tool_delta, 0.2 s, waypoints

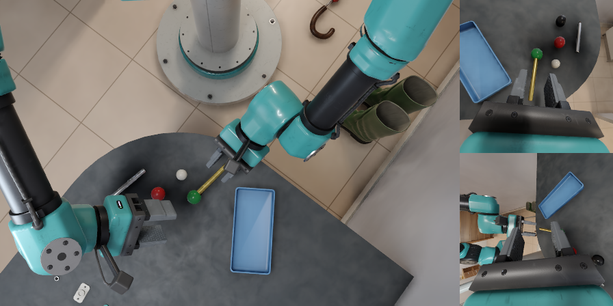R -121 729 -50, 83 56 3, -36 57 -74, 50. L -19 871 55, -55 64 -54, -71 -1 70, 34. Camera 1759, 0 100 10, 100 0 0

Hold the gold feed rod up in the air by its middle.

R500500499500501499500 L499500508500500500500
